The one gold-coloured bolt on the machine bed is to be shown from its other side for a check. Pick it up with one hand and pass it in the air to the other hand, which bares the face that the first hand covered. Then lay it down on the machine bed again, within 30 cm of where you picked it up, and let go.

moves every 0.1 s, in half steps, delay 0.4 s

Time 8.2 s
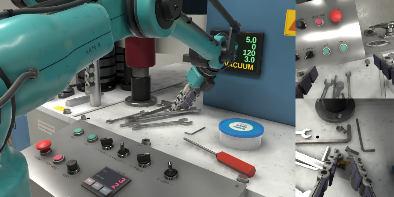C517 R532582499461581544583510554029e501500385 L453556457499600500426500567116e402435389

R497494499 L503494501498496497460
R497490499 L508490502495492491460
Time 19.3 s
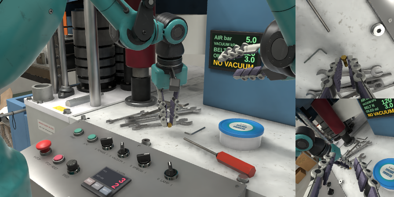C517 R552533420456528585568573511043e506452334 L518578453497598522405503470013e445458400

hold
hold
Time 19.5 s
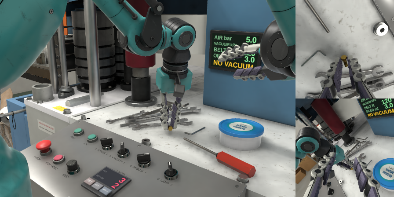C517 R552533420456528585568573511043e506452334 L518580453494597523405501470013e446459401

hold
L497502499500500500512
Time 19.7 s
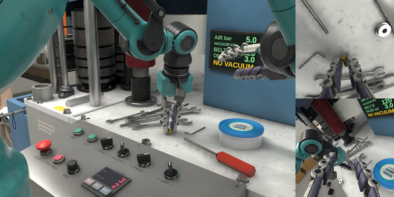C517 R552533420456528585568573511043e506452334 L518582453493597524405500470013e447461401

hold
hold
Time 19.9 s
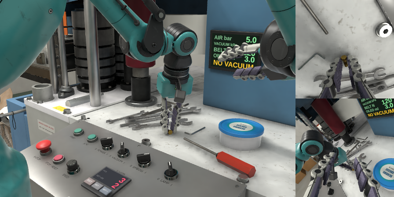C517 R552533420456528585568573511043e506452334 L518582453493597524405500470013e448461401

hold
hold
hold
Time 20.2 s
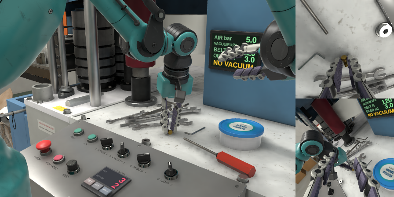C517 R552533420456528585568573511043e506452334 L518582453493597524405500470013e448461401

L498494501
L497488499
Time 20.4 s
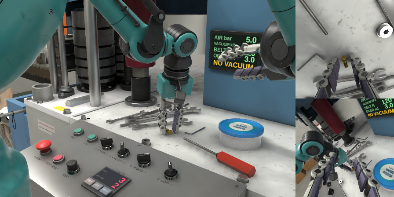C517 R552533420456528585568573511043e506452334 L518583453493597524405500470025e448461401

L497474499
L495456496
L490434490
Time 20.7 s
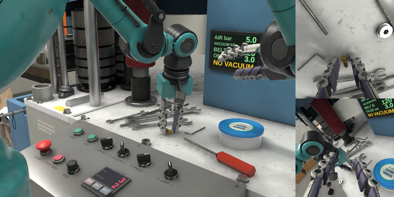C517 R552533420456528585568573511043e506452334 L518583453493597524405500470025e448461401

L480416481
L470408471
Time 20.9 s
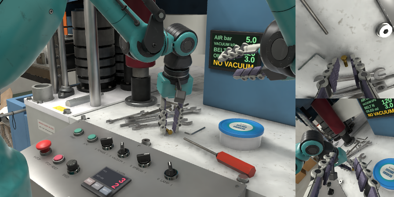C517 R552533421456528585568573511043e506452334 L518582453493597524405500470025e447460401

L460410461
L459422459
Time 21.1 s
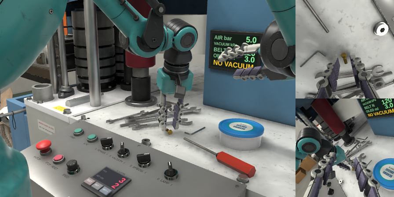C517 R552533420456528585568573511043e506452334 L518579453493597524405500470025e446460400

L464442465
L476462477
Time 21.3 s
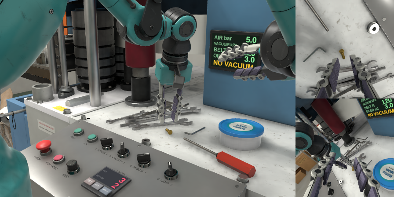C517 R552533420456528585568573511043e506452334 L516569451493597524405500470025e441453397

L486480487
hold
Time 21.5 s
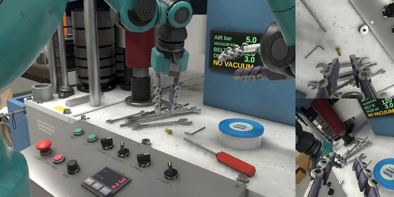C517 R552533420456528585568573511043e506452334 L513563447493597524405501470025e435448394

hold
hold
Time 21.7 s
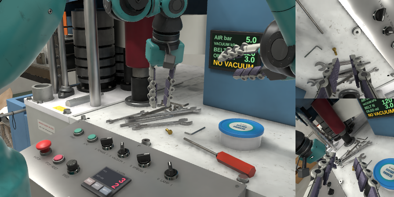C517 R552533420456528585568573511043e506452334 L511559445493597524405501470025e433447392

hold
hold
